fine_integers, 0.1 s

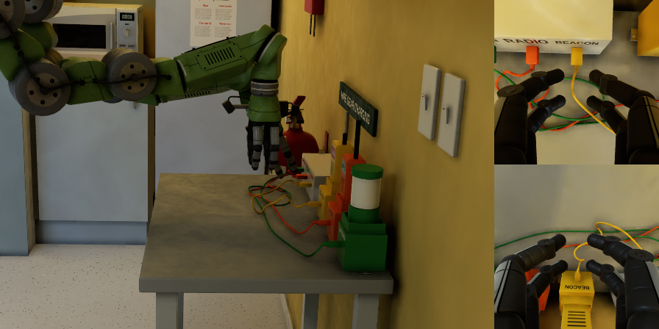R 604 3 142, 1 0 -100, -8 100 0, 24, tips 18 -20 147, 18 20 146, -18 20 146, -18 -20 147. L 680 172 83, 44 0 -90, -1 -100 -1, 28, tips 19 22 147, 18 -23 147, -18 -22 147, -18 21 147. Base. Camera 443 -1572 552, 8 96 -26, 100 -7 3
60394,295,14196,-1223,31339,58,2399,1850,-1958,14654,1842,2041,14631,-1842,1950,14639,-1842,-1976,14679,68003,17160,8276,-30540,120,-7113,2832,1853,2179,14681,1842,-2253,14654,-1842,-2161,14655,-1842,2135,14662,0,0,0

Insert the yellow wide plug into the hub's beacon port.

60437,300,14181,-1222,31336,50,2442,1850,-1978,14607,1842,2031,14637,-1842,1960,14634,-1842,-1985,14675,66812,17227,10052,-30732,132,-6120,2857,1851,2177,14686,1842,-2291,14642,-1842,-2108,14682,-1842,2169,14672,-2,-5,1
